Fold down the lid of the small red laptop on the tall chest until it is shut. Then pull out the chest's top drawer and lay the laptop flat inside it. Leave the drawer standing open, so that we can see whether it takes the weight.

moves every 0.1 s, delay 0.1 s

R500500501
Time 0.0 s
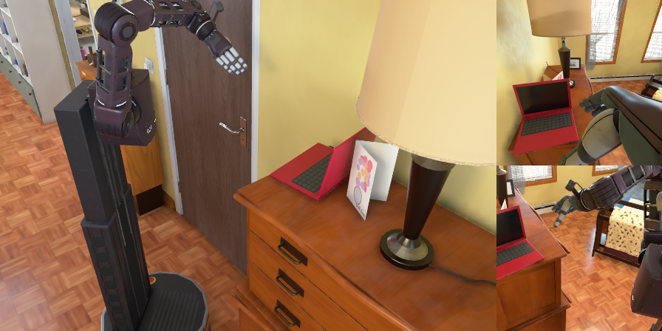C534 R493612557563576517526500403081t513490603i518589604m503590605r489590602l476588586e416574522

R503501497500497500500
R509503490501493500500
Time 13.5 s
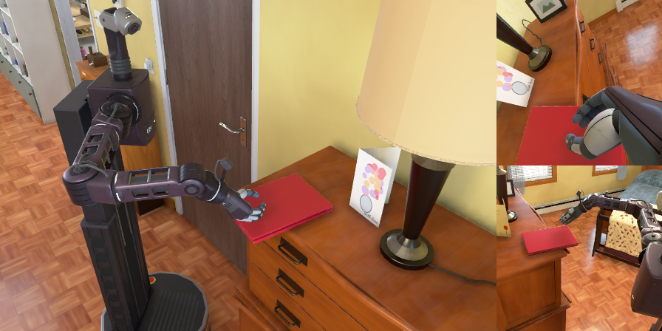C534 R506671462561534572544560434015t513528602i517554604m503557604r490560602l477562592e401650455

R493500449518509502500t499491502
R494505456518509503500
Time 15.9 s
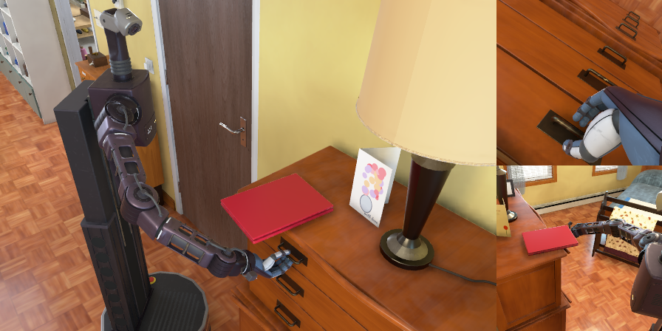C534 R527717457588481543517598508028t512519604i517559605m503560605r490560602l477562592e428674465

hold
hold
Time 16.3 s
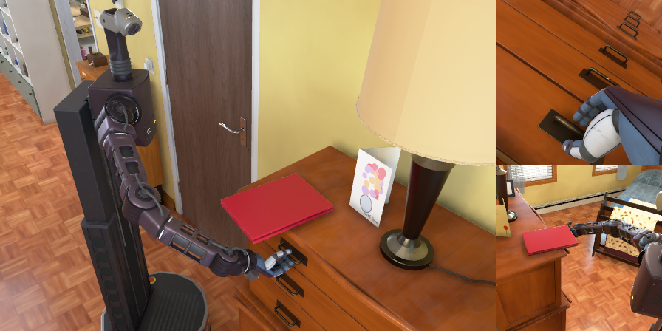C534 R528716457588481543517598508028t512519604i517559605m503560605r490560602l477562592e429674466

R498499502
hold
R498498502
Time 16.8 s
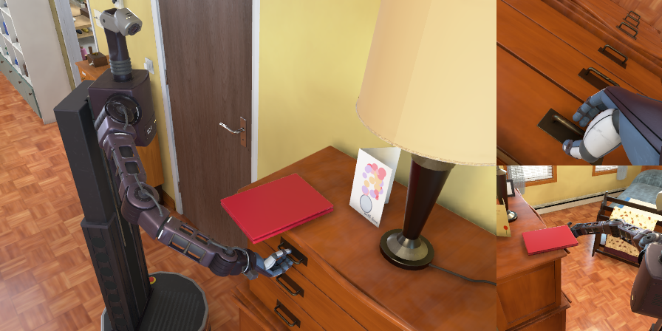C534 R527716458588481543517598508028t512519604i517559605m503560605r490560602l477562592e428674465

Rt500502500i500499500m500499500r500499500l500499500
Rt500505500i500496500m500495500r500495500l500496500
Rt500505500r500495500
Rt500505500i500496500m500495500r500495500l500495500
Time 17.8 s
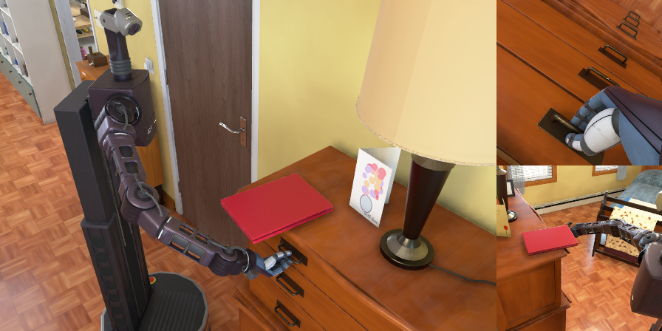C534 R527716458588481543517598508009t512528604i517550605m503549605r490549602l477552592e428674465

Rt500504500i500495500m500494500r500494500l500494500
Rt500505500i500499500
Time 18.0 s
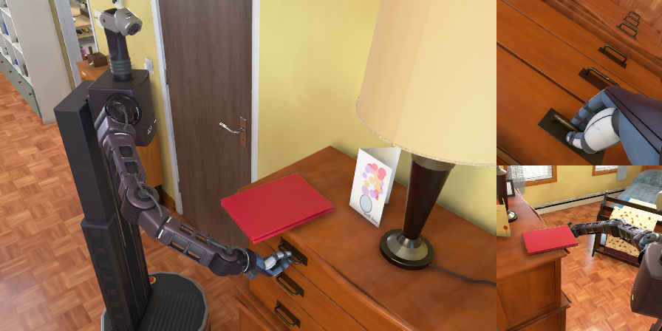C534 R527716458588481543517598508004t513530604i517548606m503546606r489546602l477548592e428674465

Rt501509497i500494498m500498499r500495500l500495500
Rt503523489i499487494m500496496l501497499
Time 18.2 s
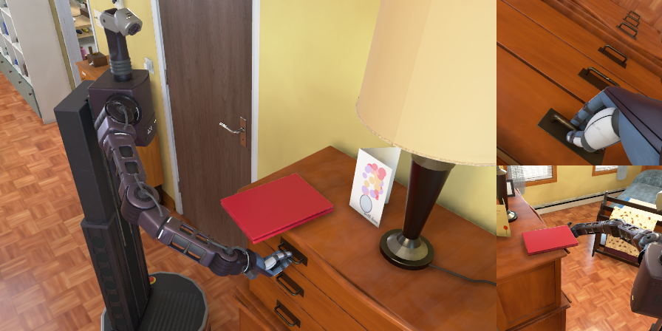C534 R528716458588481543517598508001t512531605i517547606m503543606r489543603l477545592e428674465

Rt505534479i499480490m501492494l501496499
Rt505534478i499480489l502495498
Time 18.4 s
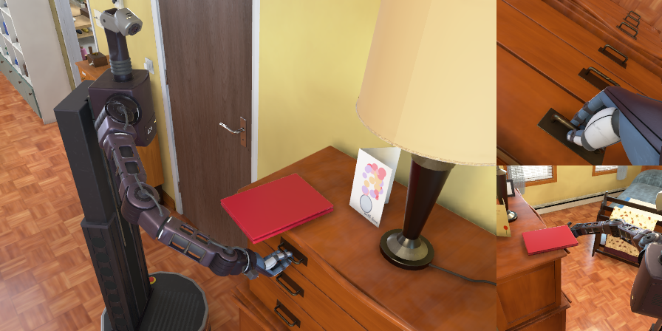C534 R528716458588481543517598508000t513533604i517546605m503543605r489541603l476545593e428674465

Ri499480489m501492496r500498499
R496502499t504530481
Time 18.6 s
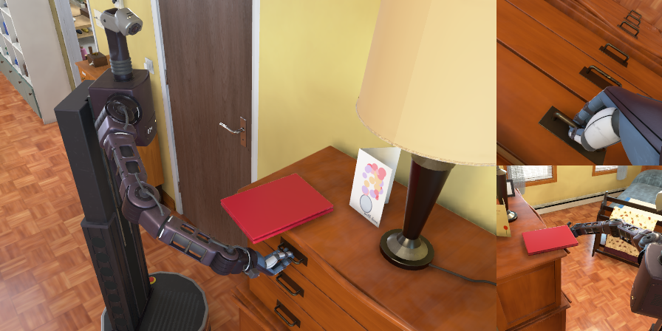C534 R528716458588481543517598508000t513537603i517544605m504540603r489540603l477545593e429674465

hold
Ri499482491
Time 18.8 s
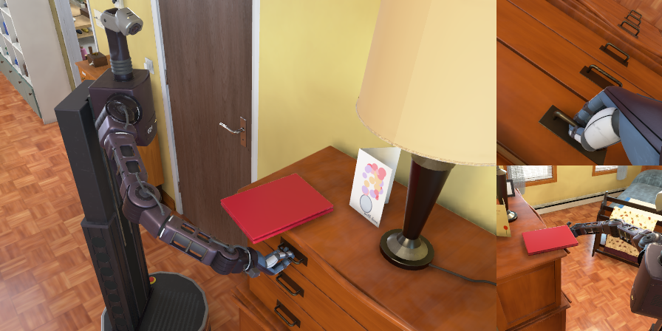C534 R529716459588481543517598508000t514537603i518543604m506539603r489539602l478544592e429674465

R494502497i498482491
R487502491
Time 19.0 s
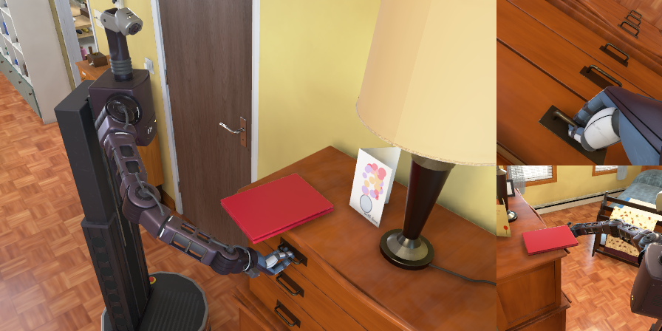C534 R528716458588481543518598508000t514537603i518543604m506539603r489539602l478544592e429674465

R478501484
R466501474500501501500
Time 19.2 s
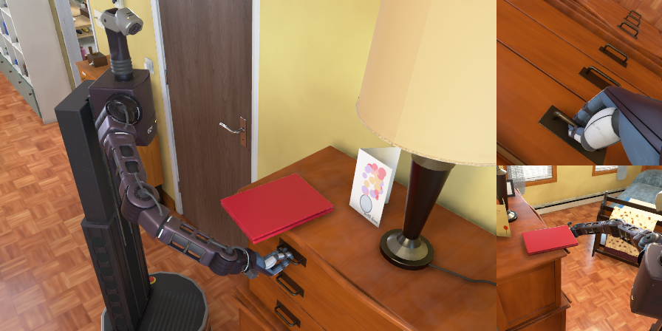C534 R527716457588481543517598508000t514536603i518543605m506539603r489539602l478544592e428674465

R459501468500502502500
R453501464499504504500
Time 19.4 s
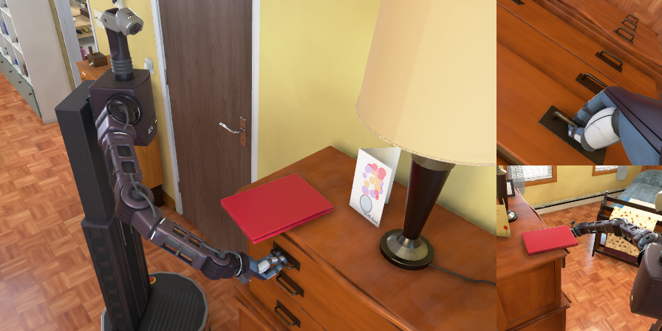C534 R521716453589481542517598508000t514537603i518543605m506539603r489539602l478544592e424673463

R452501463498505505500
R452500463498505506500
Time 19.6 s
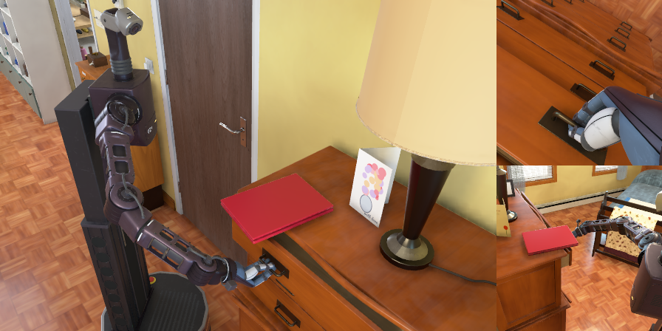C534 R513716446590484540515599507000t514537603i518543605m506539603r489539602l478543592e419671461

R451500463498505507500
R451500463498506507500
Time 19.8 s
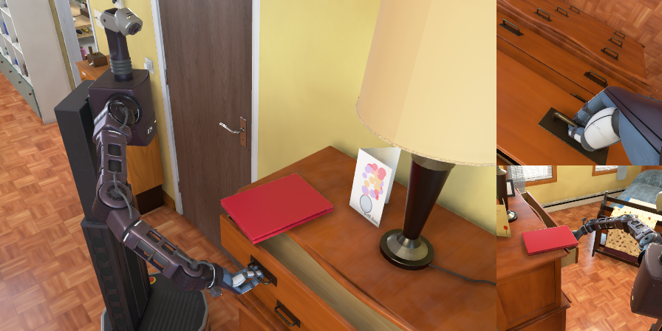C534 R504716439592487537512599505000t514537603i518544605m506539603r489539602l478543592e413668459

R451500463498506507500
R451500464497506507500
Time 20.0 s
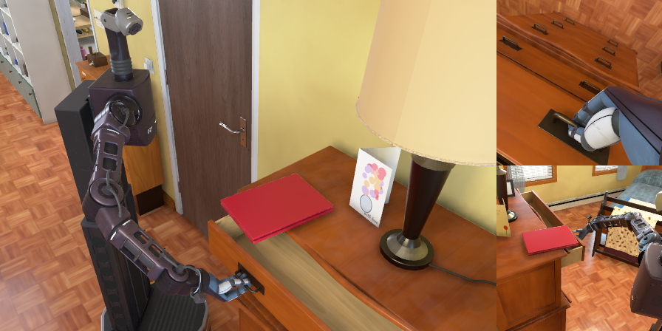C534 R496716433594492534507600503000t514537603i518543605m506539603r489539602l478543592e408665457

R452500464497506507500
R452499464498506507500
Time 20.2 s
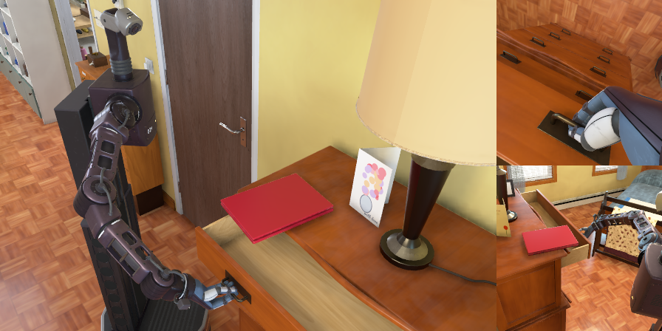C534 R488716426595496530503600501000t514537603i518543605m506539603r489539602l478543592e404662456

R455499467498505506500t502529482i498481490l499497499
R463499473498504505500
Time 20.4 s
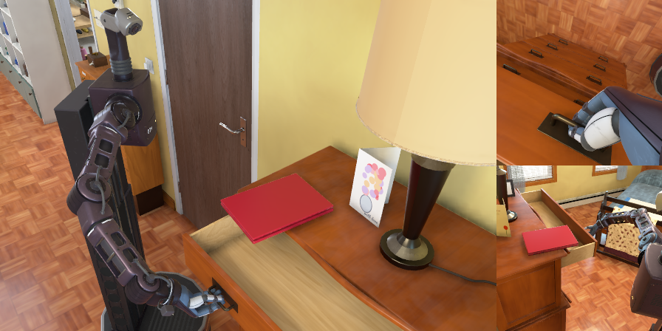C534 R479716419596501527499600500000t514537603i518544605m506539603r489539602l479542592e401660456

R473499482499503504500
R484499491
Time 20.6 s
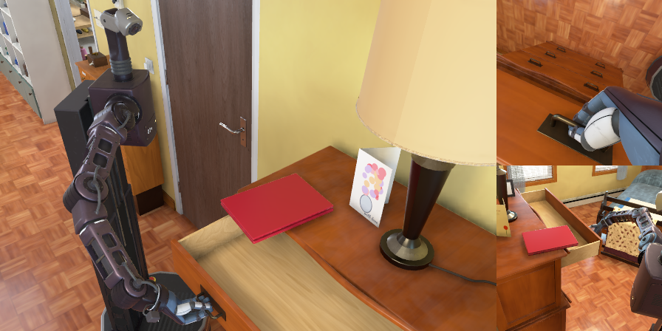C534 R474716414597504525497600499000t514537603i517543605m506538603r489539602l478542592e399659455

R491499496
R495499499500501501500
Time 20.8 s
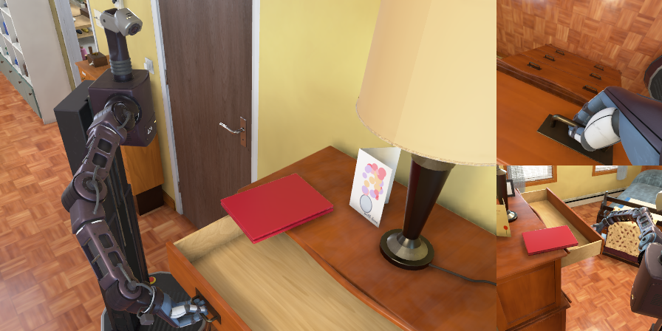C534 R472716413597505524496600499000t514537603i517543605m506538603r489539602l479542592e398658455

R496499500
hold
Rt502528484i499482491
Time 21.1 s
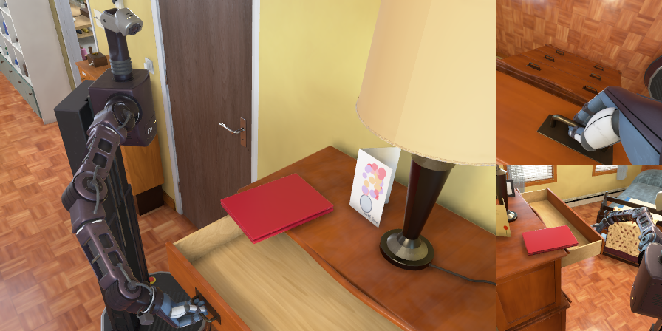C534 R472716413597505524495600499000t514537603i517543605m506538603r489539602l478542592e398658455

Rt501514493i499491496m499497498l499499500
R498499501t500499500i501500500m500501500l500501500
R498499502t500498500i501502500m501503500r500503500l500502500
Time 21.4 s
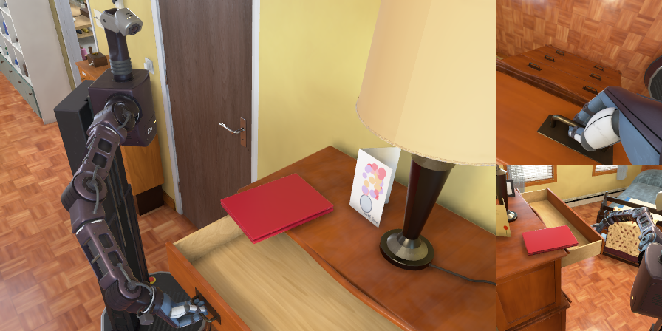C534 R471716413597505524495600499000t514536603i517544605m506538603r489539602l478543592e398658455

Rt500496500i500504500m501505501r500505500l499504500
Rt499489501i500512500m502511502r499516500l499515500
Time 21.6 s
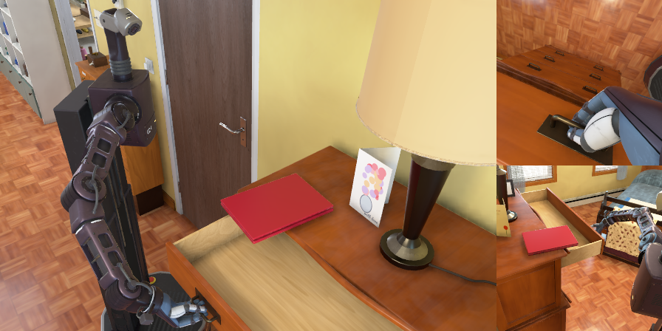C534 R471716413597505524495600499000t514534603i518546605m506540603r489540602l479544592e398658455

Rt498476501i500524499m502525502r498529501l499530498
Ri500521500m500522502r500525501l500523499
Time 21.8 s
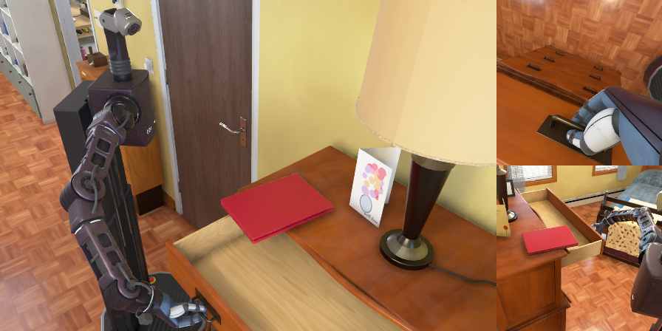C534 R471716413597505523495600499002t514531603i518548605m507544604r489544602l478548592e398658455

Ri499515500m498516501l500513499
Rt500493500i499505500m498508500l500503500
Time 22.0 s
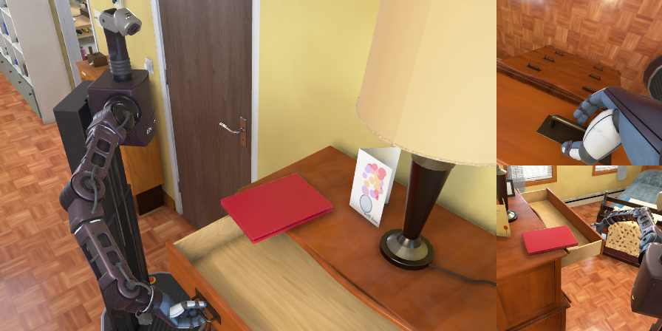C534 R471716413597505523495600499039t513514604i518567605m507563605r488567603l477570591e398658455

Rm499505500r501502499
R494499500m498503499
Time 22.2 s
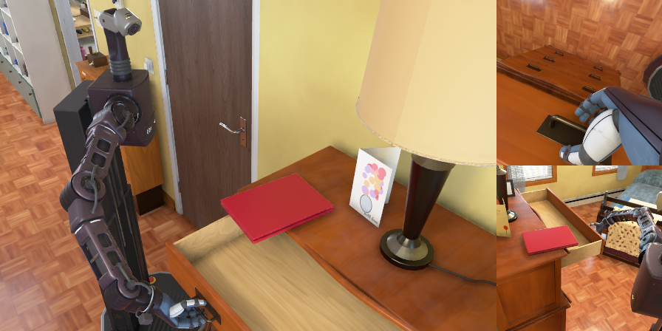C534 R471716413597505523495600499046t513510604i518570605m506567605r489569603l477571591e398658455

R484498498m498501500
R479487496500499499500
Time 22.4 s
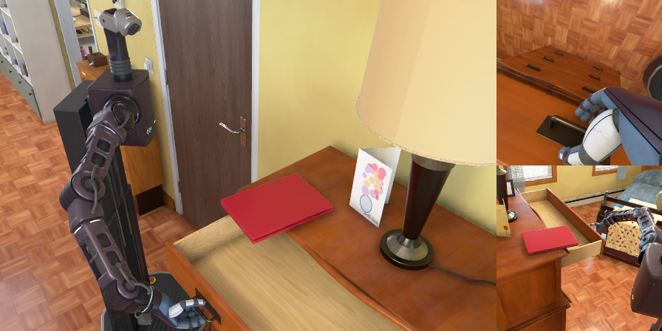C534 R470716413597505524495600499048t513509604i517570605m505569605r490570602l477571591e398658455

R481470496500497498500
R488454498501494497500
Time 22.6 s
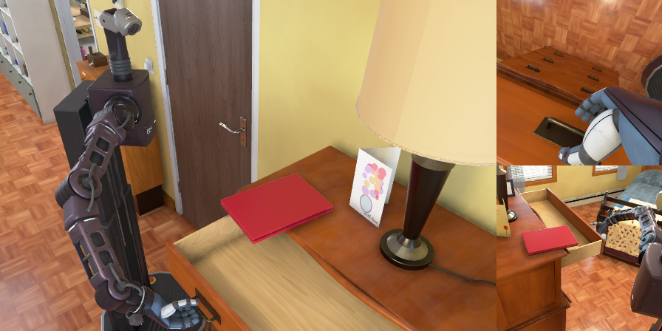C534 R465713411597505524495600499048t513509604i517570605m504569605r490570602l477571591e396656455

R495445500502492496500
R501442506502491496500
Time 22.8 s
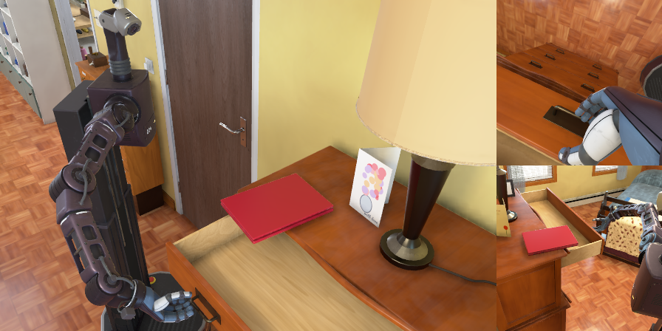C534 R463704411596503528497600500048t513509604i517570605m504569605r490570602l477571591e394651455

R506444514502490495500
R512457528503488494500
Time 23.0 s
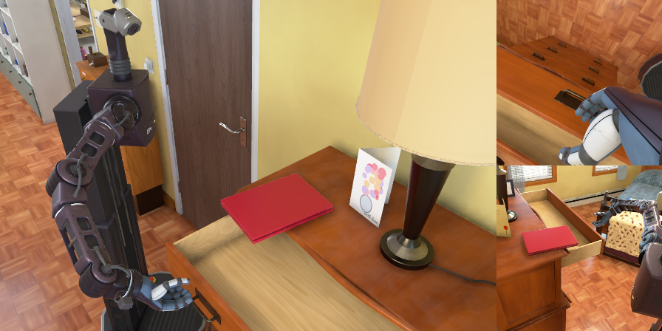C534 R464692412594500534500600501048t513509604i517570605m504569605r490570602l477571591e392648455

R519476543503486493500e492494501
R524492553504486493500
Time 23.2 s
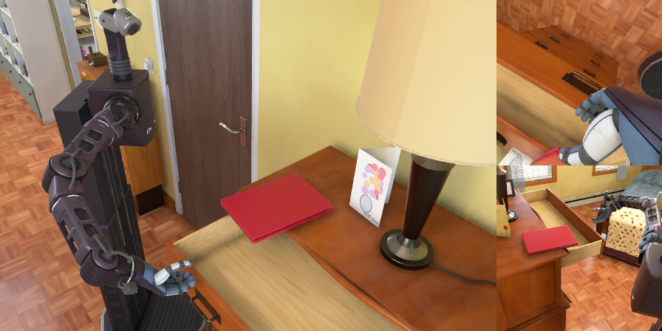C534 R466685418591495542504600503048t513509604i517570605m504569605r490570602l477571591e390644455

R525499555503487493500
R525505553503488494500
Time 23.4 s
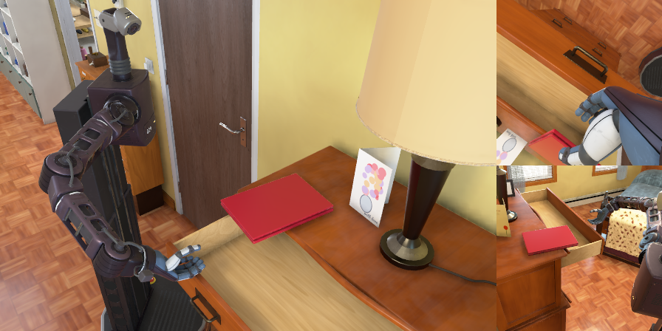C534 R471683429586490550508599506048t513509604i517570605m504569605r490570602l477571591e388643456

R526508550502489495500
R526512542502492497500
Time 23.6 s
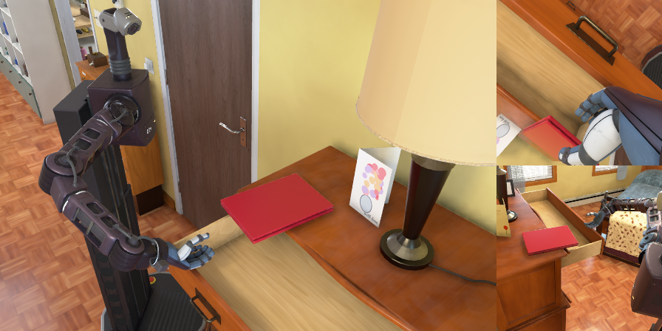C534 R475684439581485556512599509048t513509604i517570605m504569605r490570602l477571591e388643456

R526516533501496498500
R524518524
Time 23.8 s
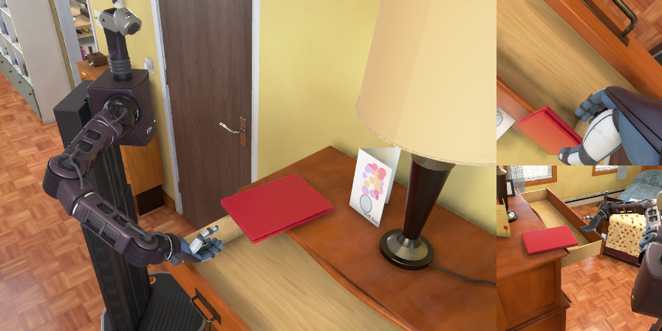C534 R480687447578483560513599510048t513509604i517570605m504569605r490570602l477571591e390645455

R520517518
R513512512
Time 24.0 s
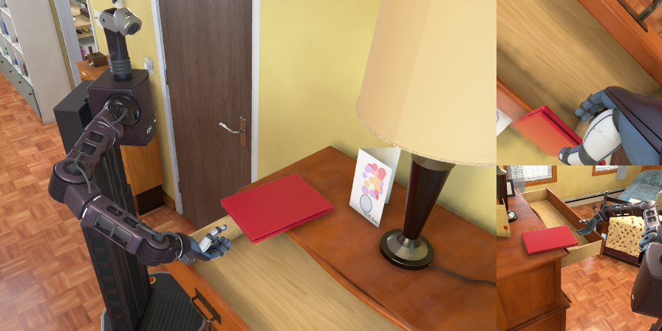C534 R485690451578482560514598511048t513509604i517570605m504569605r490570602l477571591e393648455

R506506507
hold
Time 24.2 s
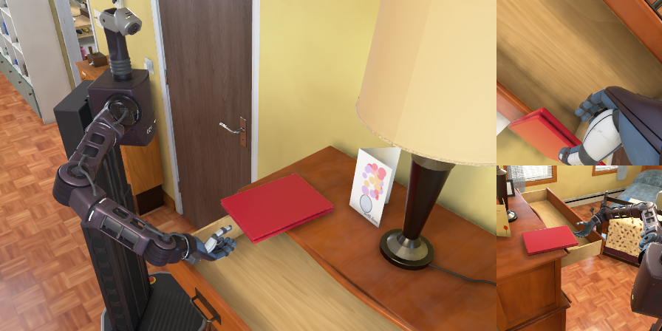C534 R488693453578482560514598511048t513509604i517570605m504569605r490570602l477571591e394650455

hold
hold
hold
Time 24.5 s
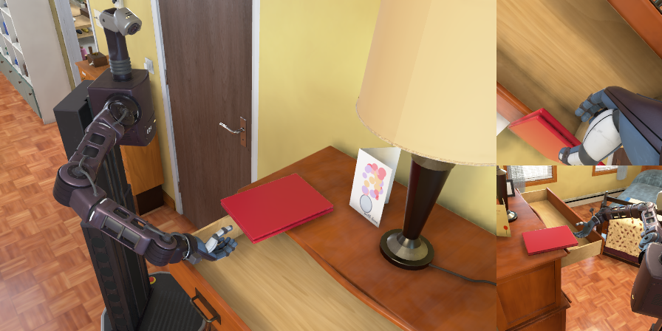C534 R488693453578482560514598511048t513509604i517570605m504569605r490570602l477571591e395650455

hold
R501500501
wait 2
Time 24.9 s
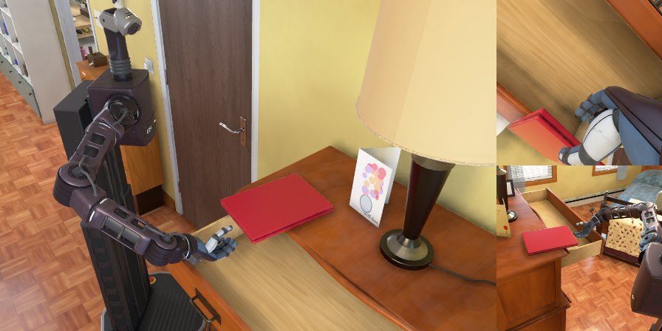C534 R488693453578483560514598511048t513509604i517570605m504569605r490570602l477571591e395650455

R502499502t500502500i500499500m500499500r500499500l500499500
R508499508t500506500i500495500m500495500r500495500l500494500
R516499514
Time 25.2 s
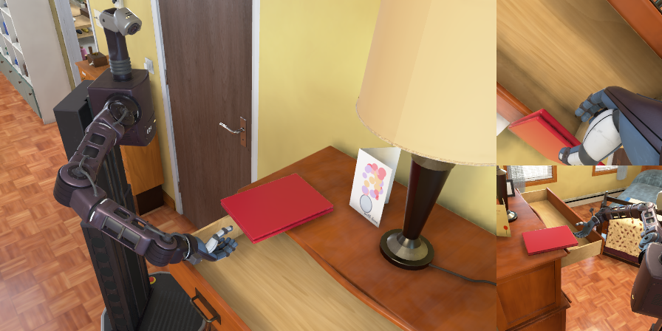C534 R488693453578483560514598511048t513509604i517570605m504569605r490570602l477571591e395651455

R522500518t500505500i500495500m500495500r500495500l500494500
R524500519t500504500i500495500m500495500r500495500l500496500
